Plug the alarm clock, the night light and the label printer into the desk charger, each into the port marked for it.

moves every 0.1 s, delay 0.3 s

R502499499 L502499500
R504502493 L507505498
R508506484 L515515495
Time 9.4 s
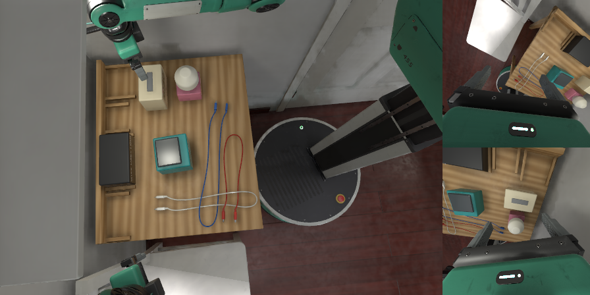C577 R440679353500600499458501591110e526645383 L461664213500600500459500591110e549606184

R512512472 L524526492
R516516463 L531534489
R518519458 L535539488
R519519456 L536540489
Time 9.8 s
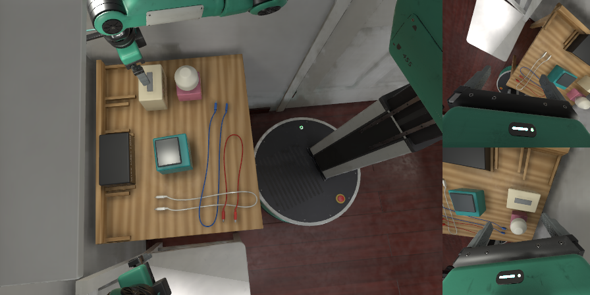C577 R441681348501600499458501591110e527646382 L464668212500600500459500591110e551608183

R519520456 L535539489
R518520457 L535540489e528514490
R518520457 L535540489e527512491
R518520457 L536540489e527512493
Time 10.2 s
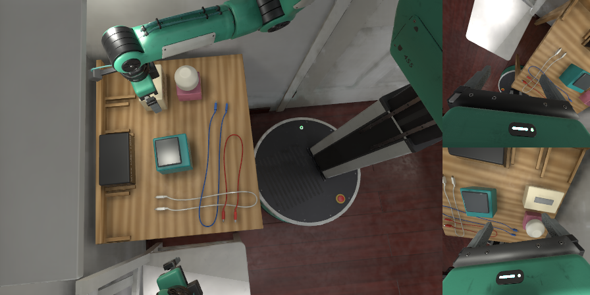C577 R449689330500600500458501591110e531650373 L479685208500600500459500591110e564616177

R518520457 L535539489
R518520457 L535539490
R517520458 L529532492
R517519460 L522524494
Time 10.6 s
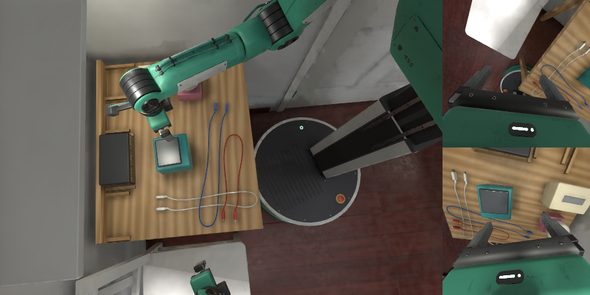C577 R456698312501600500458501591110e535653363 L494702203500600500459500591110e576622173

R515516466 L513514496
R511512475
R507506486
R503502495
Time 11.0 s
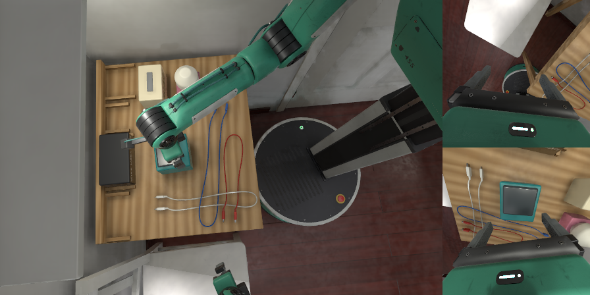C577 R464707294501600500458500591110e538655352 L505715200500600500459500591110e586626172

hold
hold
L501499501
hold
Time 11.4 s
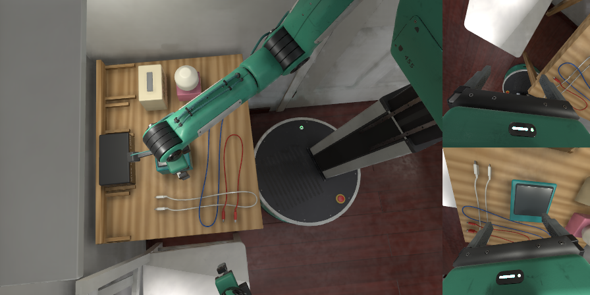C577 R466710288500600500458500591110e539655347 L505716199500600500459500591110e587627172

L501499501
R501498502 L502498501
hold
L501499501
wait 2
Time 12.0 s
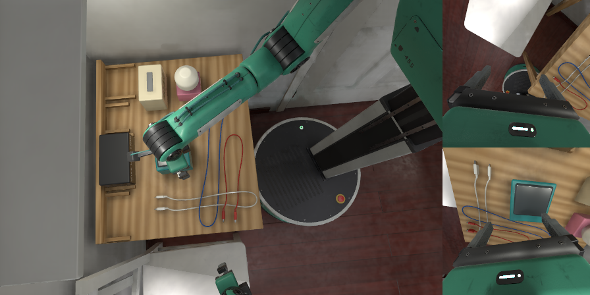C577 R466709289500600500458501591110e539655347 L505716200500600500459500591110e587627172

B500500499
B500503494
B500509485
B500515475
R502499499 B501520465
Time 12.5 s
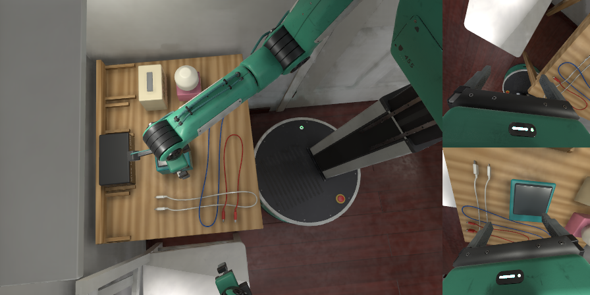C577 R466709289500600500458501591110e540655347 L505716200500600500459500591110e587627172

B501525456
B501530448
B502534440
B503538433
